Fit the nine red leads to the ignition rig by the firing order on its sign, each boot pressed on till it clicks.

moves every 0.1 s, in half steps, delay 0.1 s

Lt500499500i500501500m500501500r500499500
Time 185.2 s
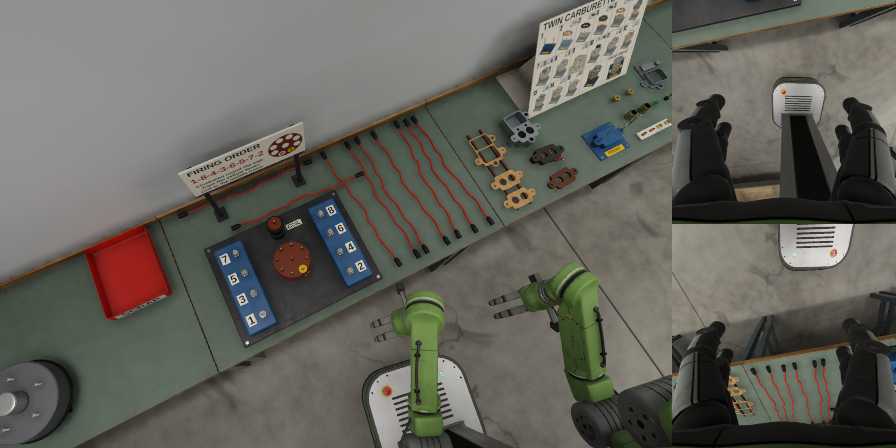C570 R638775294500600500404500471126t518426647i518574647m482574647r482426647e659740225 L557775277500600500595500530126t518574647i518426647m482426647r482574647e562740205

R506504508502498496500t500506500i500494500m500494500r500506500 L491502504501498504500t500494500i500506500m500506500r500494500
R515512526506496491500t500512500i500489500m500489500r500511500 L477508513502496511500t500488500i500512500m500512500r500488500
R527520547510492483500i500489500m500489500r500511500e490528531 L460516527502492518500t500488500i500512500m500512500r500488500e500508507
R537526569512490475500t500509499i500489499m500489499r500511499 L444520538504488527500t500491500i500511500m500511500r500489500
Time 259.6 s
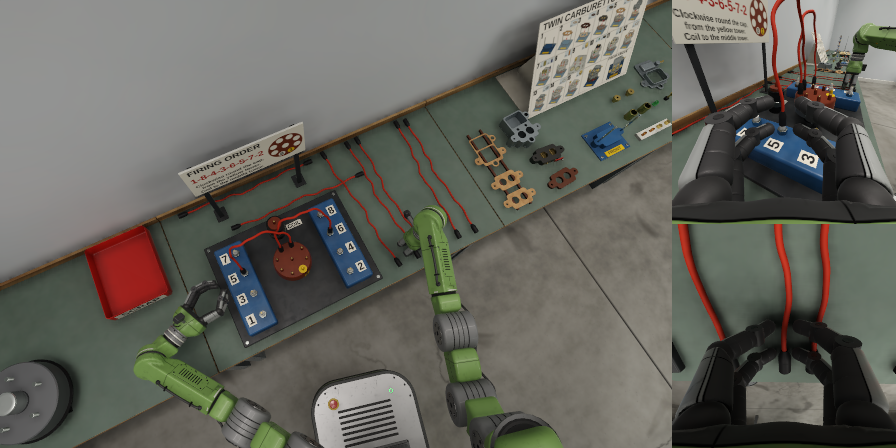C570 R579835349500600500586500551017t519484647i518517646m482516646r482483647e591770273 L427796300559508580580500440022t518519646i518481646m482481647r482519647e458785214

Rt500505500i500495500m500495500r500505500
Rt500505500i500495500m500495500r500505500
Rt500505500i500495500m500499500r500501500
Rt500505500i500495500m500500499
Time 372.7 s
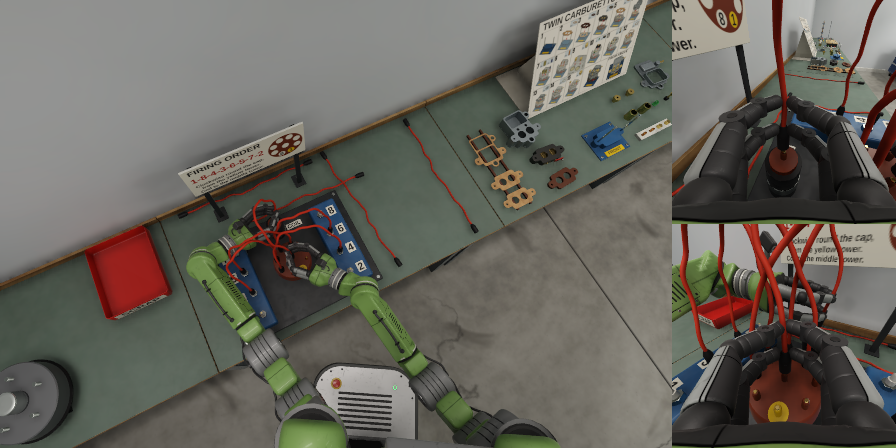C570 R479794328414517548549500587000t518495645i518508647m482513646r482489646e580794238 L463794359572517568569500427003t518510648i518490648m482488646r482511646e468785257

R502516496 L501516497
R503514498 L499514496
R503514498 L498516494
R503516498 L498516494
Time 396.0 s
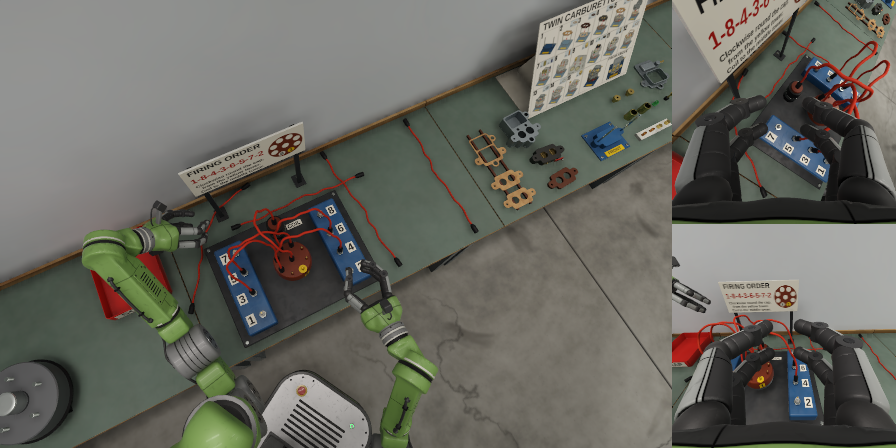C570 R527735302454519587589501546022t519481647i518519647m482519647r482481647e547780197 L421754336550571550583476450039t518528646i518472646m482472647r482528646e429755256

R602498462498510497500 L598474484517520489500
R603500464496510498500 L605482480515520490500
R603500464497510499500 L606484481513520491500
R603500464497512499500 L607484480513520491500
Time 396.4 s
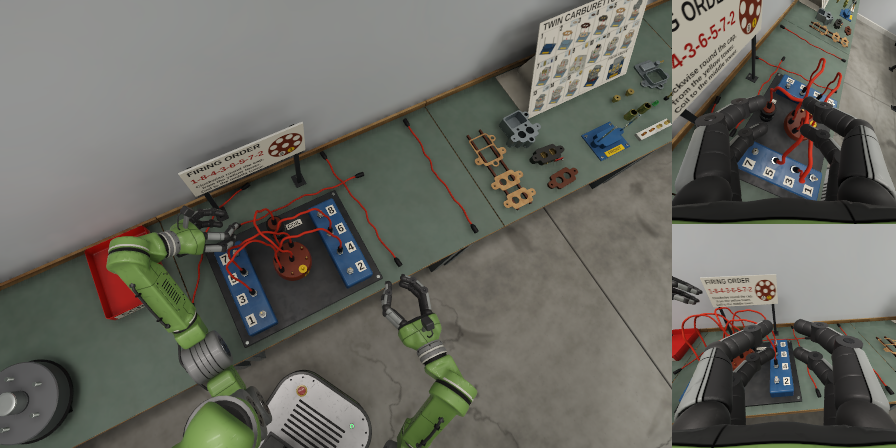C570 R550735294461521590592501540022t519481647i518519647m482519647r482481647e554780192 L443748333562560550573478436039t518528646i518472646m482472647r482528646e436759253

R601500463499512498500 L606484478515520490500
R601500463499510498500 L605484480515520490500
R602498462496510498500 L607484480513520491500
R603498464496510498500 L607484480514522493500
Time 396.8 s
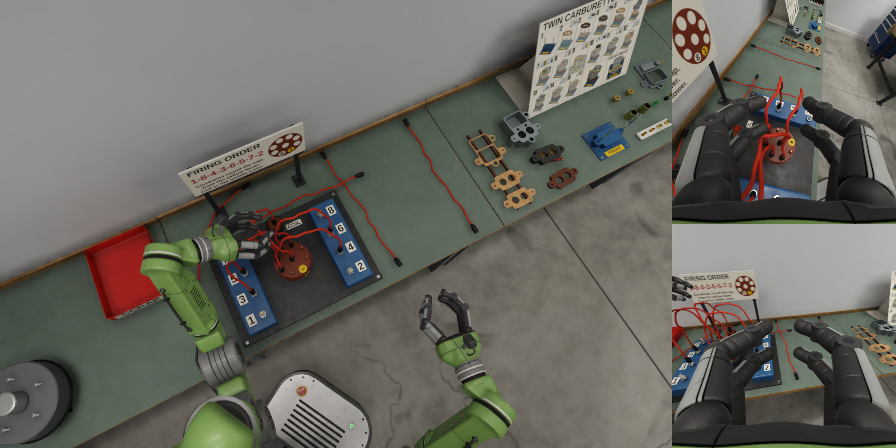C570 R573735286468523592595500532022t519481647i518519647m482519647r482481647e560779189 L467744329573551546561481423039t518528646i518472646m482472647r482528646e443766251

R601500463497510499500 L606484481516522492500
R590500468497510499500 L606484481515520490500
R573498472499508498500 L606484481513520491500
R551498480499506498500 L606484481513520491500
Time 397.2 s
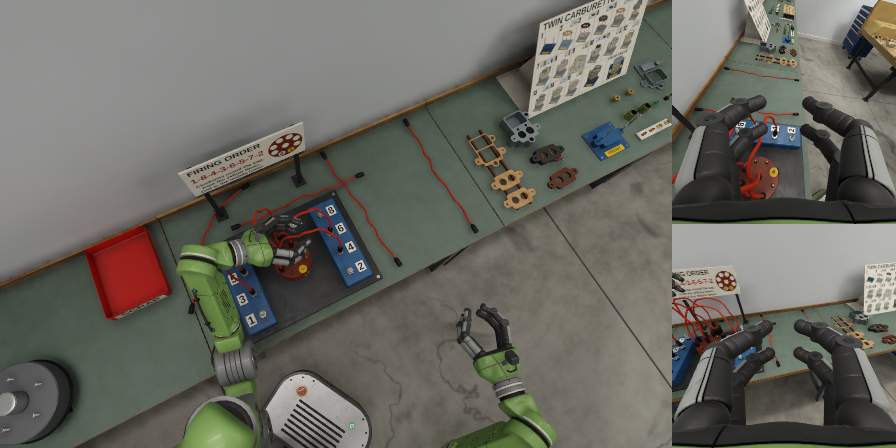C570 R594735279475525593597500526022t519481647i518519647m482519647r482481647e568775187 L491741325582541539548487413039t518528646i518472646m482472647r482528646e451771250

R531500486 L606484481515520490500
R514500493500502500500 L604484482515520490500
R505498497500502500500 L602484484514518493500
L591486484513516494500
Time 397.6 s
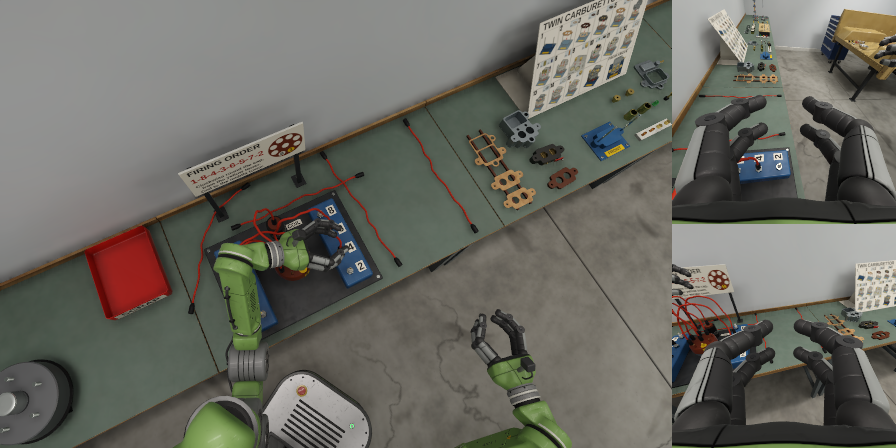C570 R600736277477526594597500524022t519481647i518519647m482519647r482481647e571774186 L515737321590532530533494406039t518528646i518472646m482472647r482528646e458774251

R499498498 L576488487510514493500
L554490490508510494500
L533496495505506497500
L515496497503502498500
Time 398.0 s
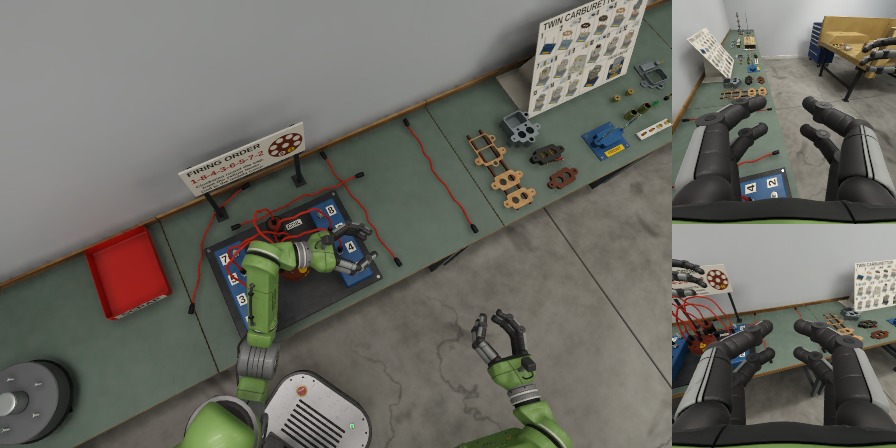C570 R601735277477526594597500523022t519481647i518519647m482519647r482481647e571774186 L530735319594527523524499403039t518528646i518472646m482472647r482528646e464775253

L505498497
hold
hold
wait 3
L497500499
